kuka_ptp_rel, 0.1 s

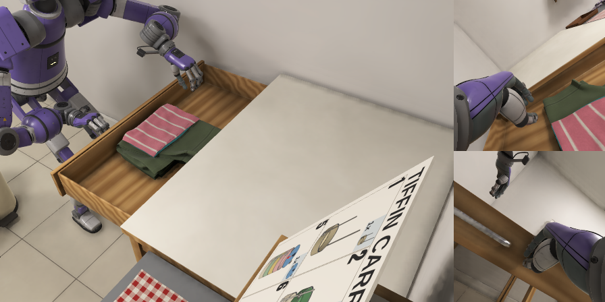R joints 55 37 -105 120 -77 -100 101, 353 -69 734, 82 0 -57, 57 0 82, 4, tips 15 38 124, 21 57 126, 4 57 125, -13 57 122. L joints 82 50 -51 126 26 -82 59, 558 168 887, 28 0 -96, -96 0 -28, 25, tips 15 -27 124, 21 -67 126, 4 -67 125, -13 -67 122. Torso joints 328. Base. Camera 1400 -783 1744, -43 59 -68, 83 56 -3

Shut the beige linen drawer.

R: PTP_REL {A1 0.41, A2 0.06, A3 0.48, A4 -0.17, A5 0.64, A6 0.54, A7 0.19}
R: GRIP(4.7)
L: GRIP(25.0)
